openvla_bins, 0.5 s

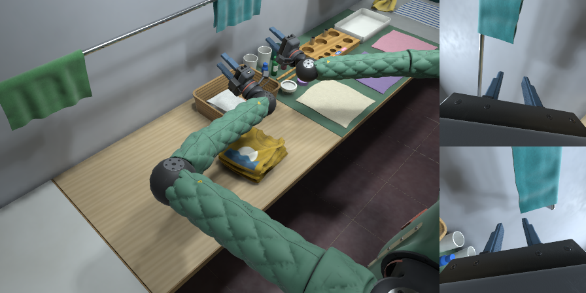R 198 -429 1448, -59 -72 37, 18 -56 -81, 40. L 11 -297 1312, -66 -73 19, -27 46 84, 40. Base. Camera 1027, 2 -70 -71

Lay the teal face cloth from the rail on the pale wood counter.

117 109 139 174 92 147 92 139 91 153 156 106 149 92 128 128 128
